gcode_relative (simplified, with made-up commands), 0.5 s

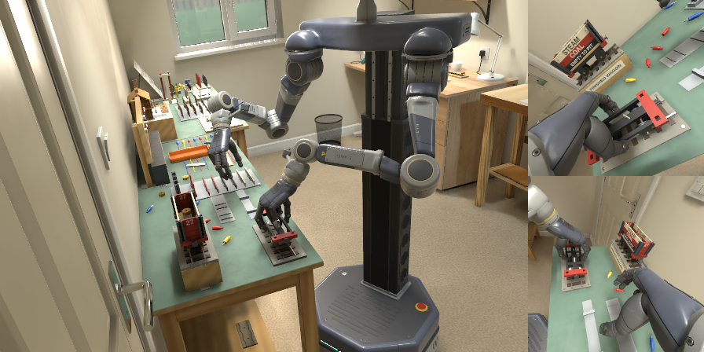R 397 -287 162, -11 29 -95, 94 34 0, 76, tips 15 1 125, 24 93 125, 6 92 125, -10 40 66, -22 39 60. L 461 -60 69, 0 1 -100, -87 49 0, 52, tips 14 -14 124, 24 -81 125, 6 -81 125, -10 -43 56, -22 -42 51. Base. Camera 1193 668 719, -63 -65 -43, -67 73 -11

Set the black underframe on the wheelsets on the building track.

T2 G91 G1 X-0.8 Y0.1 Z-2.0 A0.0 B0.0 C0.0 S37.4
T2 M100 (thumb) -0.3 7.4 2.5
T2 M100 (index) 0.1 -2.9 0.8
T2 M100 (middle) 0.6 -3.8 0.8
